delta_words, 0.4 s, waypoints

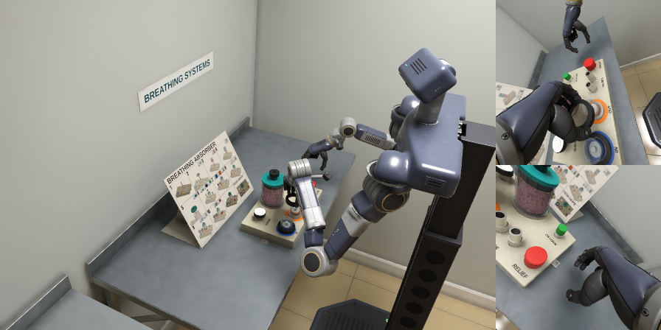R 327 1000 1485, 0 100 -1, -98 0 20, 50, tips 15 14 124, 24 79 125, 7 80 125, -9 40 66, -21 39 59. L 214 958 1204, 0 100 -1, -6 -1 -100, 60, tips 15 -9 124, 21 -83 125, 4 -85 125, -13 -80 121, -27 -88 110. Base. Camera 1928, 2 56 83, 100 -3 0

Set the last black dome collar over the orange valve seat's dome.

R right 0t500500500i500500500m500500500r500500499l500500499 L right 13 down 37 away 25 tipaway 1 cw 3 close 15t500480497i499511499m500507499r501502500l500499500 B500500500
